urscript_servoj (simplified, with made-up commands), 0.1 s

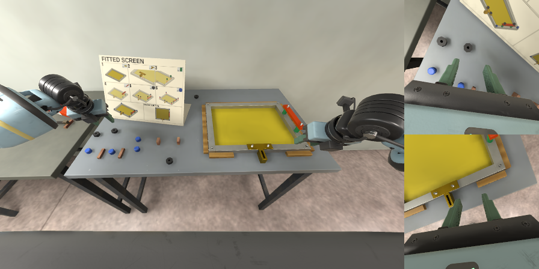R joints 82 74 -57 129 -116 85 60, 455 -355 157, 44 -6 -90, -15 -99 -1, 42. L joints 92 59 -68 90 -117 79 47, 597 426 121, 38 11 -92, 29 -96 0, 51. Torso joints 453. Base. Head 0 48. Camera 164 0 517, 67 0 -74, 0 -100 0
right: servoj([1.4247, 1.2970, -0.9916, 2.2576, -2.0171, 1.4867, 1.0534])
right: rq_move(157)
left: servoj([1.5984, 1.0335, -1.1795, 1.5782, -2.0355, 1.3808, 0.8132])
left: rq_move(136)
set_torso([0.453])
set_base([0.000, 0.000, 0.0000])
set_head([0.0016, 0.8382])

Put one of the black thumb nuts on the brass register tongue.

right: servoj([1.4459, 1.2593, -0.9839, 2.2999, -1.9577, 1.5989, 1.1290])
left: servoj([1.5601, 0.9788, -1.1914, 1.4457, -2.0546, 1.3117, 0.7685])
set_base([0.000, 0.000, 0.0002])
set_head([0.0029, 0.8387])
